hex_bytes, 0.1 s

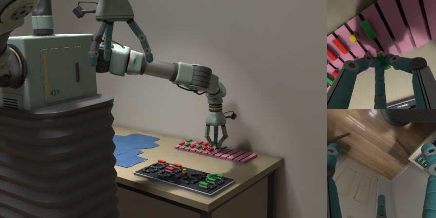R -119 83 1025, 0 100 0, 58 0 81, 142, tips 0 -82 147, 71 41 147, -71 41 147. L 216 535 1751, 1 100 0, 76 -1 -65, 5, tips 0 15 145, 5 -7 143, -5 -7 143. Base. Camera 590, -1 21 98, 100 3 0

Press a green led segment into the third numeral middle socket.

80080080080080080000080080080080080080080080080077783C7C67FF7FC8C8B22800800800800800800800800800800800800
